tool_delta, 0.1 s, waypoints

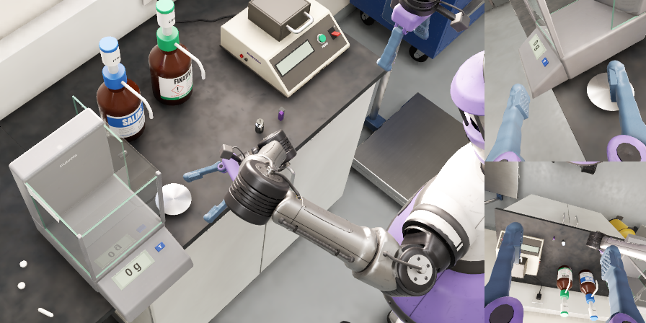R 337 1031 911, 0 100 0, -70 0 -71, 100. L -60 1427 799, -84 38 -39, -43 -2 90, 100. Camera 1541, 2 85 53, 100 -3 0

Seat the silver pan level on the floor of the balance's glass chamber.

R500500500 L466548519489498506500
